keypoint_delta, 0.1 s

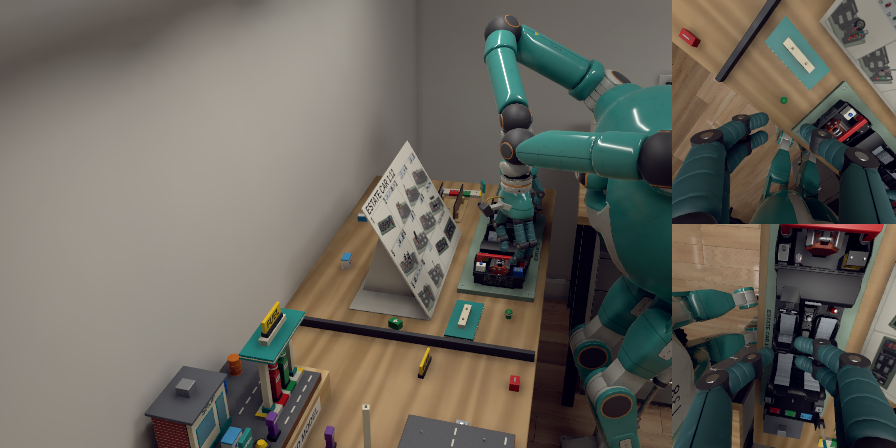R 416 752 1497, 10 99 -4, -98 11 16, 22, tips 0 -20 145, 12 19 146, -12 20 146. L 330 716 1234, 0 100 0, -36 0 93, 34, tips 0 26 145, 12 -25 146, -12 -25 147. Base. Camera 1688, -3 46 89, 100 6 0

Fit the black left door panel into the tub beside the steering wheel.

R487501537504500516497500483t500499500i500500500m500500500 L500500500498500504502500496t500500500i500500500m500500500 B500500500
